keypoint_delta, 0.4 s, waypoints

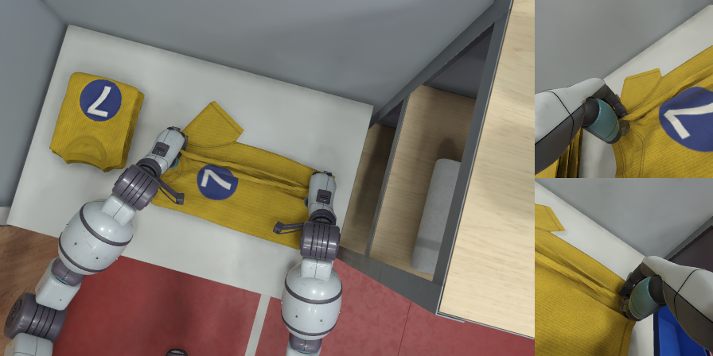R 135 1354 69, 0 100 3, 27 -3 96, 0, tips 23 54 149, 30 72 153, 6 69 151. L -242 1354 180, 1 100 3, -28 3 -96, 0, tips 23 -52 150, 29 -73 153, 6 -72 152. Base. Camera 2134, 0 100 8, 100 0 0

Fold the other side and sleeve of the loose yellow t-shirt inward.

R499505500500500498500500498t503522490i499480492m500496498 L500504500498499498498500498t503475489i500520492m501509497 B500500500
